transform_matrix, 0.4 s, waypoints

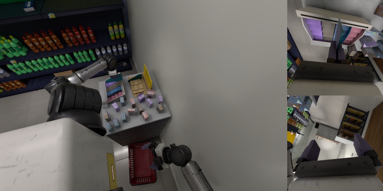R 210 72 241, -71 19 -68, 18 -88 -44, 94. L 109 676 193, -3 0 -100, 0 -100 0, 2. Base. Head 74 60. Camera 178 64 894, 13 48 -87, 96 -27 0
right matrix: 0.676 0.184 -0.713 0.210 0.438 -0.879 0.189 0.072 -0.592 -0.440 -0.675 0.241; gripper: 0.094
left matrix: 1.000 0.003 -0.025 0.109 0.003 -1.000 0.000 0.676 -0.025 0.000 -1.000 0.193; gripper: 0.002
base: 0.000 0.000 0.000
head: 1.299 1.052

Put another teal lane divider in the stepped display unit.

right matrix: 0.677 0.184 -0.713 0.210 0.437 -0.879 0.188 0.072 -0.592 -0.439 -0.676 0.241
left matrix: 1.000 0.012 -0.029 0.077 0.012 -1.000 0.001 0.675 -0.029 -0.001 -1.000 0.134; gripper: 0.003
